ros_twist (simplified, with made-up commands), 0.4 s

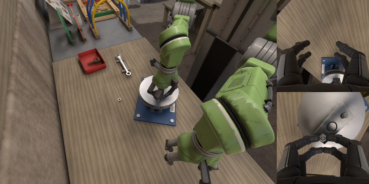R 382 75 936, 0 0 -100, -100 -8 0, 12, tips 18 -14 130, 18 14 131, -18 6 130, -18 -6 130. L 473 317 975, 0 0 -100, 78 -62 0, 69, tips 18 42 146, 18 -43 147, -18 -43 146, -18 43 146. Base. Camera 635 324 1416, -29 -52 -80, -87 49 0

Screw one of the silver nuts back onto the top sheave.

right_twist: {linear: {x: 0.032, y: -0.016, z: -0.001}, angular: {x: 0.00, y: 0.00, z: -2.11}}
right_gripper: {position: 0.000}
right_thumb: {thumb_x: 0.000, thumb_y: 0.000, thumb_z: 0.000}
right_index: {index_x: 0.000, index_y: 0.000, index_z: 0.000}
right_middle: {middle_x: 0.000, middle_y: 0.000, middle_z: 0.000}
right_ring: {ring_x: 0.000, ring_y: 0.000, ring_z: 0.000}
left_twist: {linear: {x: 0.000, y: 0.000, z: 0.000}, angular: {x: 0.00, y: 0.00, z: 0.00}}
left_gripper: {position: 0.070}
left_thumb: {thumb_x: 0.000, thumb_y: 0.000, thumb_z: 0.000}
left_index: {index_x: 0.000, index_y: 0.000, index_z: 0.000}
left_middle: {middle_x: 0.000, middle_y: 0.000, middle_z: 0.000}
left_ring: {ring_x: 0.000, ring_y: 0.000, ring_z: 0.000}
cmd_vel: {linear: {x: 0.000, y: 0.000}, angular: {z: 0.000}}
